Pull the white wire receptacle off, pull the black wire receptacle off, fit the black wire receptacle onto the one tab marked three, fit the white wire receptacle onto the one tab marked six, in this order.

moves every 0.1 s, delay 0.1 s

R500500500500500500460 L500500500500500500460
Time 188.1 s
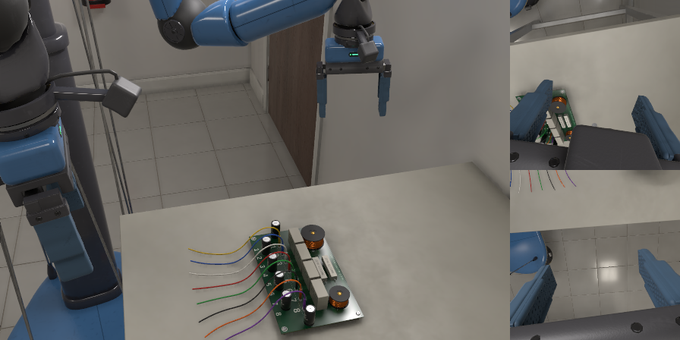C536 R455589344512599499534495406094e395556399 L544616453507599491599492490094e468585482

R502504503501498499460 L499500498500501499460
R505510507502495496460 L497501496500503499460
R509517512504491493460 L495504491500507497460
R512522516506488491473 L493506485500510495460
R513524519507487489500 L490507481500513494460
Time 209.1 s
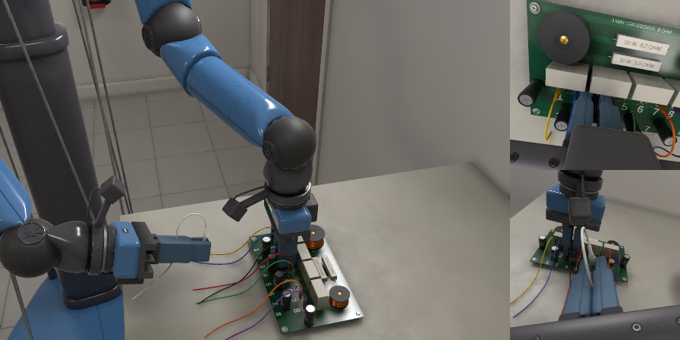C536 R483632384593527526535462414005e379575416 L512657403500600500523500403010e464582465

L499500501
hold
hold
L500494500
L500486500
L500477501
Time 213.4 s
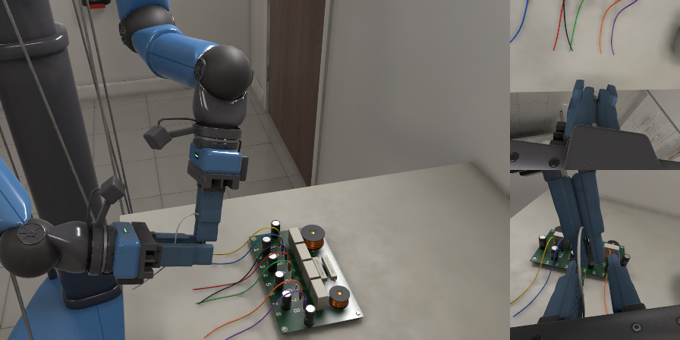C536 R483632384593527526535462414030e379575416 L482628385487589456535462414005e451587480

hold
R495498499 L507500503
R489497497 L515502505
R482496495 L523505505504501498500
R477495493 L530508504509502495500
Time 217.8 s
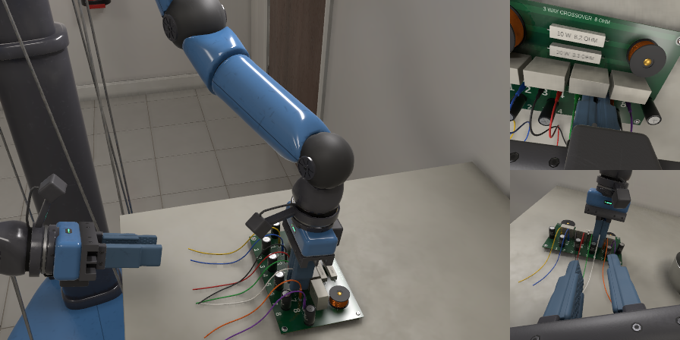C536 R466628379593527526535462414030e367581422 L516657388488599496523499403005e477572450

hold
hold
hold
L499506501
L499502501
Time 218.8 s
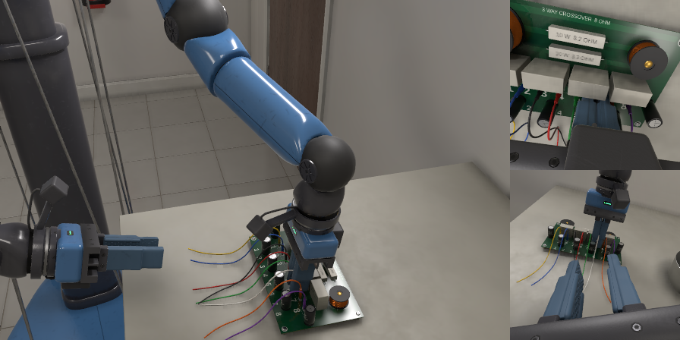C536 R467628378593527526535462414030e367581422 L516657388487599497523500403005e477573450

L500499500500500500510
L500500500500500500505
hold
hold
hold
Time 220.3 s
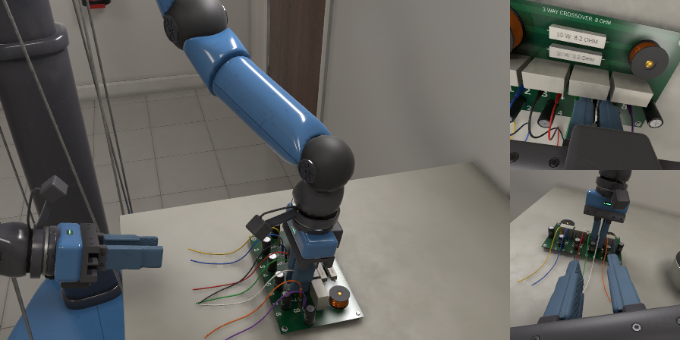C536 R467628379593527526535462414030e367581422 L516657389488599497523500403010e477573450

L501488501501500496500
L502479501502500493500
L502471501501500490500
L500466502496500489500
L497465505490500489520
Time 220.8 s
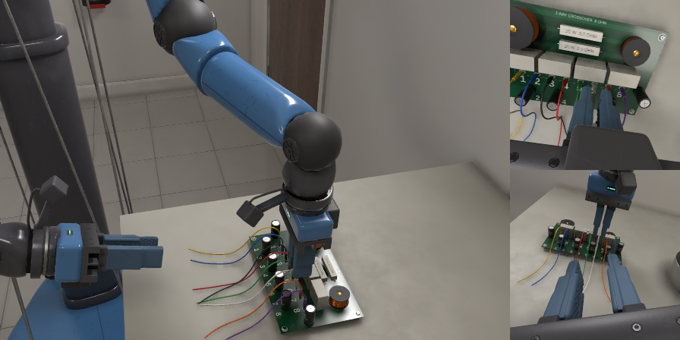C536 R467628378593527526535462414030e367581422 L517644389502600496523496403010e469578456

L491470513486500489500
L485476521485500490500
L484480522487500491500
L486484519489500492500
L490490513492500494500
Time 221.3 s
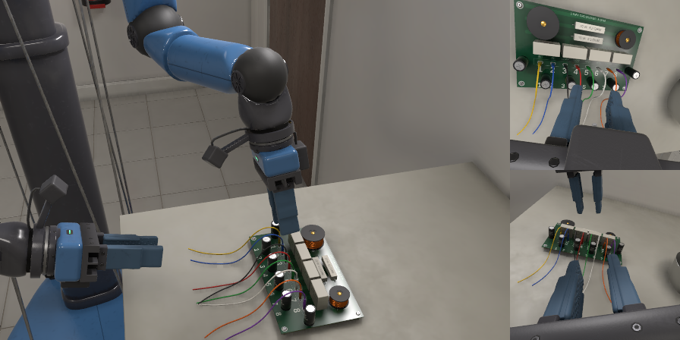C536 R467628379593527526535462414030e367581422 L510631399520594472520468407030e453587479

L494494508495500497500
L497497503
hold
L500501500500500500500
hold
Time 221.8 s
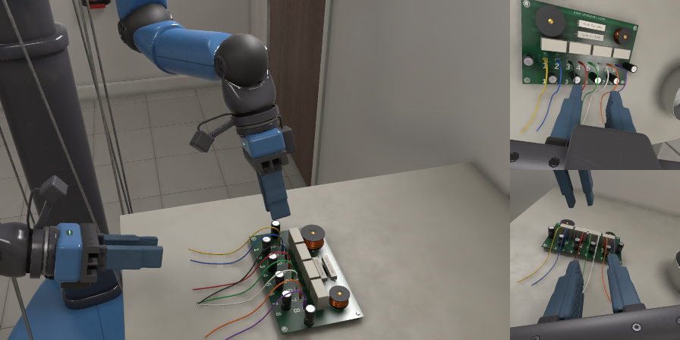C536 R467628378593527526535462414030e367581422 L509629400523592468519463409030e449587484

hold
hold
hold
hold
hold
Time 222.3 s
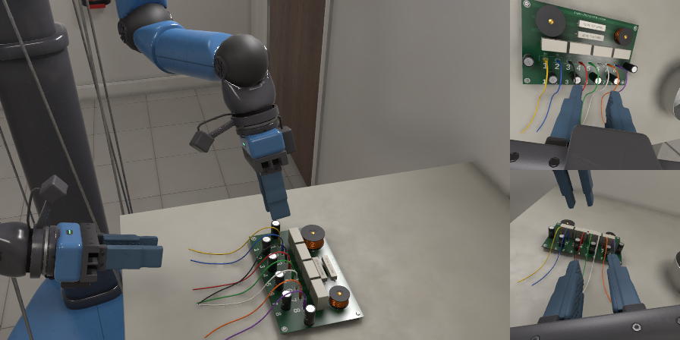C536 R467628379593527526535462414030e367581422 L509630401523592468519463409030e449587484

hold
hold
hold
hold
hold
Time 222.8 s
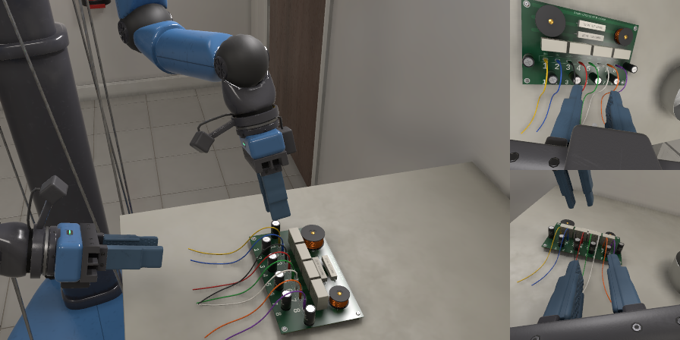C536 R467628379593527526535462414030e367581422 L509630401523592468519463409030e449587484

done
